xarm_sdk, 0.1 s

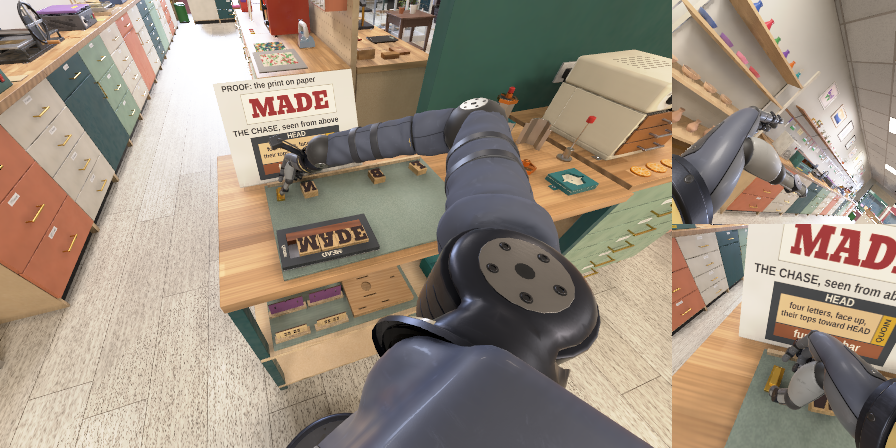R 627 -424 51, 31 37 -88, 80 -60 2, 28, tips 15 17 124, 15 76 125, 6 43 74, -10 40 66, -22 39 60. L 531 252 321, 90 -41 13, -35 -88 -33, 96, tips 15 12 123, 21 -106 124, 4 -106 125, -13 -107 122, -28 -104 102. Base. Head -49 47. Camera 102 -61 542, 45 -52 -73, -76 -65 0
right.set_servo_cartesian([626.6, -424.4, 51.4, 178.5, -28.9, 53.7])
right.set_gripper_position(245)
right.move_thumb(15.1, 17.2, 124.0)
right.move_index(15.1, 76.3, 125.2)
right.move_middle(6.3, 43.3, 74.2)
right.move_ring(-9.9, 40.2, 66.2)
right.move_little(-21.7, 39.0, 59.6)
left.set_servo_cartesian([531.4, 252.0, 321.3, -68.0, -69.2, -135.1])
left.set_gripper_position(850)
left.move_thumb(15.0, 12.0, 123.1)
left.move_index(21.1, -105.6, 124.2)
left.move_middle(4.0, -106.2, 125.3)
left.move_ring(-12.6, -106.9, 121.5)
left.move_little(-28.2, -104.4, 102.2)
base.move(0.0, 0.0, 0.0)
head.move(-49.2, 46.9)

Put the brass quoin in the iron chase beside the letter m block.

right.set_servo_cartesian([630.7, -419.8, 39.2, 178.4, -28.8, 53.5])
right.set_gripper_position(219)
right.move_thumb(15.1, 20.2, 123.9)
right.move_index(15.1, 73.3, 125.2)
right.move_middle(6.3, 43.4, 73.9)
right.move_ring(-10.3, 40.1, 65.8)
right.move_little(-21.0, 38.9, 59.5)
left.set_servo_cartesian([531.9, 252.2, 321.0, -68.0, -69.2, -135.1])
base.move(0.0, -0.1, 0.0)
head.move(-49.0, 46.9)
